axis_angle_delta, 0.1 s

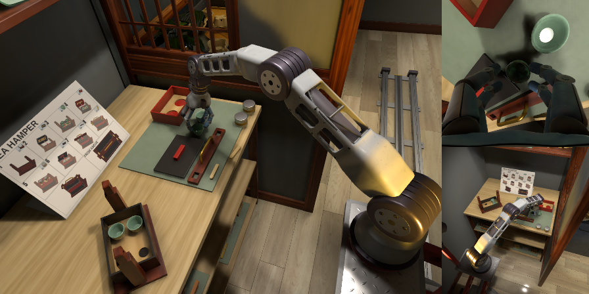R 1001 -281 64, 15 18 -97, -64 -73 -24, 47, tips 18 -32 147, 18 31 147, -18 31 147, -18 -32 147. Base. Camera 514 485 856, 31 -61 -72, -93 -36 -10

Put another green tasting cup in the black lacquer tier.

position: 0.0 0.0 -1.7; rotation: -0.22 -0.96 -0.18 0.1; gripper: 4.7; thumb: 0.0 0.0 0.0; index: 0.0 0.0 0.0; middle: 0.0 0.0 0.0; ring: 0.0 0.0 0.0
base: 0.0 0.0 0.0
